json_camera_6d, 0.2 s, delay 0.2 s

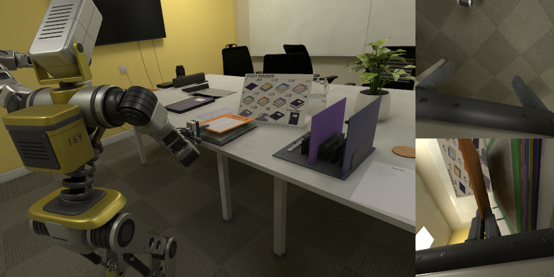R -6 -63 1329, 72 -29 63, 6 93 36, 4. L -583 -151 1168, 10 91 40, -95 -4 32, 110. Base. Camera 548, -10 -91 -40
{"right": {"position": [-0.006, -0.063, 1.329], "rotation": [0.694, 0.222, -0.685, 0.058, 0.931, 0.361], "gripper": 0.004}, "left": {"position": [-0.583, -0.151, 1.168], "rotation": [-0.309, 0.416, -0.855, -0.945, -0.035, 0.325], "gripper": 0.110}, "base": [0.000, 0.000, 0.000]}

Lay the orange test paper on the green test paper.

{"right": {"position": [-0.007, -0.057, 1.333], "rotation": [0.694, 0.221, -0.685, 0.064, 0.929, 0.364], "gripper": 0.000}, "left": {"position": [-0.583, -0.151, 1.168], "rotation": [-0.309, 0.416, -0.855, -0.945, -0.035, 0.325], "gripper": 0.110}, "base": [0.000, 0.000, 0.000]}
